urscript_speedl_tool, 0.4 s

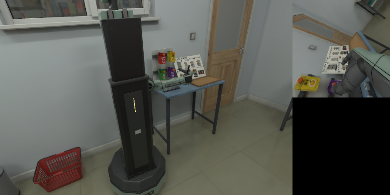R 349 401 1445, -38 -13 91, 86 31 41, 54, tips 19 6 149, 19 105 150, 8 53 89, -14 48 79. Base. Camera 622, -3 43 90, 100 8 0

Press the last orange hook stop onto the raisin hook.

halt
